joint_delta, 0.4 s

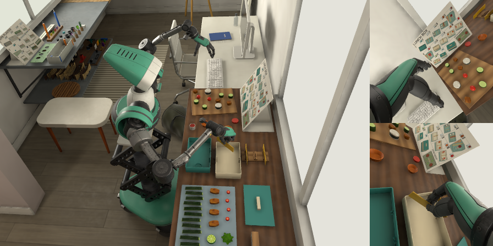R joints 73 55 -61 110 77 -66 2, 512 -133 968, 2 -1 -100, 67 74 0, 0, tips 15 39 124, 23 52 126, 7 52 126, -10 42 56, -22 42 51. L joints 84 107 -43 113 107 -83 2, 370 442 1172, 0 1 -100, -98 18 0, 96, tips 15 12 123, 21 -106 124, 4 -106 125, -13 -107 122, -28 -104 102. Torso joints 243. Base. Camera 475 -1284 2214, -11 72 -69, 99 9 -7

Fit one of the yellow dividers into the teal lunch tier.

R480559513578624500340500t502517493i498491496m499491496r500500500l501500500 L499500498501499502500500 B500500500
